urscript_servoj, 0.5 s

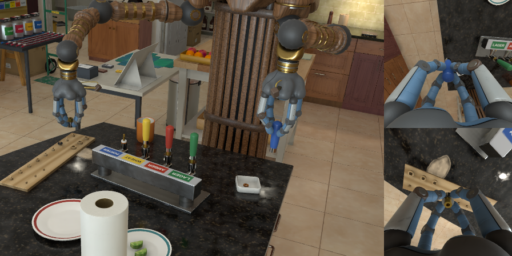R joints 46 92 -104 72 -83 77 -141, 811 -402 162, 0 1 -100, 97 -25 0, 25, tips 0 -22 178, 22 -1 178, 0 22 178, -23 0 178. L joints 39 96 -82 54 90 -99 151, 864 417 361, 0 0 -100, 71 -71 0, 22, tips 0 21 178, 20 0 179, 0 -21 179, -21 0 178. Torso joints 472. Base. Camera 2074 653 860, -85 -36 -40, -42 90 8
servoj([0.8036, 1.6048, -1.8139, 1.2491, -1.4542, 1.3449, -2.4572]) # right
rq_move(222) # right
set_thumb([0.000, -0.022, 0.178]) # right
set_index([0.022, -0.001, 0.178]) # right
set_middle([0.000, 0.022, 0.178]) # right
set_ring([-0.023, 0.000, 0.178]) # right
servoj([0.6786, 1.6711, -1.4368, 0.9479, 1.5719, -1.7316, 2.6302]) # left
rq_move(226) # left
set_thumb([0.000, 0.021, 0.178]) # left
set_index([0.020, 0.000, 0.179]) # left
set_middle([0.000, -0.021, 0.179]) # left
set_ring([-0.021, 0.000, 0.178]) # left
set_torso([0.472])
set_base([0.000, 0.000, 0.0000])

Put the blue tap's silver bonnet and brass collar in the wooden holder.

servoj([0.8142, 1.5330, -1.8482, 1.0550, -1.4648, 1.3072, -2.3861]) # right
rq_move(242) # right
set_thumb([0.000, -0.012, 0.172]) # right
set_index([0.005, -0.002, 0.169]) # right
set_middle([-0.002, 0.007, 0.170]) # right
set_ring([-0.006, 0.001, 0.169]) # right
servoj([0.6780, 1.6711, -1.4370, 0.9464, 1.5720, -1.7320, 2.6294]) # left
rq_move(245) # left
set_thumb([-0.002, 0.010, 0.173]) # left
set_index([0.006, 0.001, 0.171]) # left
set_middle([-0.001, -0.004, 0.170]) # left
set_ring([-0.003, 0.000, 0.168]) # left
set_base([0.000, 0.000, -0.0004])
